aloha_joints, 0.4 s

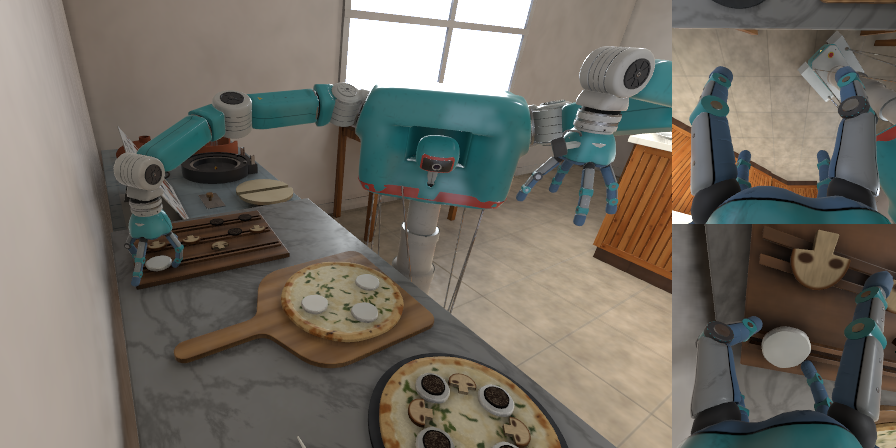R joints 66 68 -80 49 102 -74 -109, 517 -583 891, 0 0 -100, -20 98 1, 65, tips 0 -40 123, 93 0 111, 0 39 123, -92 0 112. L joints 98 63 -70 103 -70 98 -27, 435 216 1137, 0 0 -100, 0 -100 0, 126, tips 0 73 123, 73 0 123, 0 -73 123, -73 0 123. Torso joints 467. Base. Camera 1115 -53 1375, -87 -18 -46, -23 97 6
[1.714, 1.094, -1.228, 1.792, -1.229, 1.704, -0.473, 1.00, 0.000, 0.073, 0.123, 0.073, 0.000, 0.123, 0.000, -0.073, 0.123, -0.073, 0.000, 0.123, 1.152, 1.188, -1.390, 0.847, 1.788, -1.300, -1.904, 0.52, 0.000, -0.040, 0.123, 0.093, 0.000, 0.111, 0.000, 0.039, 0.123, -0.092, 0.000, 0.112, 0.467, 0.000, 0.000, 0.000]

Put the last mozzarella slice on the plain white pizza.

[1.714, 1.093, -1.228, 1.792, -1.229, 1.704, -0.473, 1.00, 0.000, 0.073, 0.123, 0.073, 0.000, 0.123, 0.000, -0.073, 0.123, -0.073, 0.000, 0.123, 1.152, 1.190, -1.390, 0.849, 1.788, -1.300, -1.903, 0.33, 0.000, -0.028, 0.124, 0.096, 0.000, 0.108, 0.000, 0.030, 0.123, -0.096, 0.000, 0.108, 0.467, 0.000, 0.000, 0.000]
